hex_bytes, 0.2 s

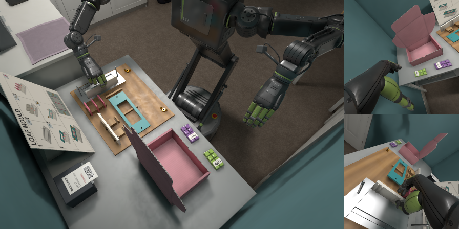R -325 860 711, 5 99 -9, 65 -10 -76, 20, tips 15 29 124, 24 64 125, 7 64 125, -10 41 62, -21 38 57. L 309 653 429, 0 100 0, 63 0 78, 96, tips 15 12 123, 21 -106 124, 4 -106 125, -13 -107 122, -28 -104 102. Base. Camera 942, 2 85 53, 100 -3 0

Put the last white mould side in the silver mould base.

7F283775D8037FC847C478008008007FF80D7FF8008208008007FF80F800800800800800800800800800000800800800800800800800800800800800800800800800800800800
